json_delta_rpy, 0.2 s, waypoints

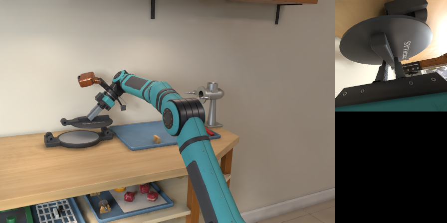R 1037 -94 96, 20 68 -70, -96 28 0, 18. Camera -286 674 530, 70 -66 -26, -68 -73 4

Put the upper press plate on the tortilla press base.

{"arm": {"position": {"x": 3.1, "y": 6.3, "z": -6.2}, "rotation": {"roll": 0.3, "pitch": 0.0, "yaw": 0.9}, "grip": 0.00}}
